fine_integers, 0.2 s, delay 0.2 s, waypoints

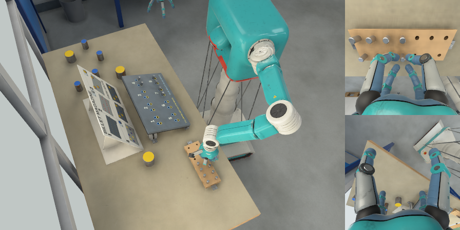R 322 -399 215, 0 0 -100, 0 100 0, 126, tips 0 -73 123, 72 0 123, 0 72 123, -72 0 123. L 324 494 56, 0 0 -100, 82 -58 0, 22, tips 0 17 122, 17 0 123, 0 -17 123, -18 0 123. Base. Camera 625 998 1303, -14 -52 -84, -97 26 0
32184,-39885,21536,2,-31405,-2,12610,0,-7256,12322,7237,0,12328,0,7239,12327,-7238,0,12328,32351,49400,5622,27869,14462,-43,2157,0,1748,12247,1741,0,12269,0,-1749,12298,-1782,0,12279,0,0,0

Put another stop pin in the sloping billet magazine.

32227,-39814,21497,3,-31409,0,12610,0,-7253,12323,7235,0,12329,0,7235,12329,-7235,0,12329,32413,49329,4223,27882,14446,24,824,0,1224,12299,1108,0,12281,0,-947,12315,-1145,0,12292,0,2,-2
